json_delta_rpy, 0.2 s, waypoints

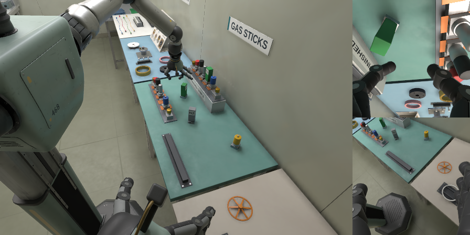R 422 -273 462, 25 77 -58, 91 -39 -13, 126, tips 0 -75 145, 23 74 147, 0 74 147, -23 74 147. L 402 667 157, -2 29 -96, -100 -10 -1, 45, tips 0 33 145, 23 -102 130, 0 -30 147, -23 -102 130. Base. Camera 450 -425 798, -3 75 -67, 100 4 0

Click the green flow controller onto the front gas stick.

{"left": {"position": {"x": 32.5, "y": -5.8, "z": -9.3}, "rotation": {"roll": -1.5, "pitch": -0.4, "yaw": -18.3}, "thumb": {"thumb_x": 0.0, "thumb_y": 0.0, "thumb_z": -0.1}, "index": {"index_x": 0.0, "index_y": -0.3, "index_z": -0.1}, "middle": {"middle_x": 0.0, "middle_y": 0.4, "middle_z": -0.1}, "ring": {"ring_x": 0.0, "ring_y": -0.3, "ring_z": -0.3}}, "base": {"forward": -0.1, "left": 0.1, "turn_left": 0.0}}
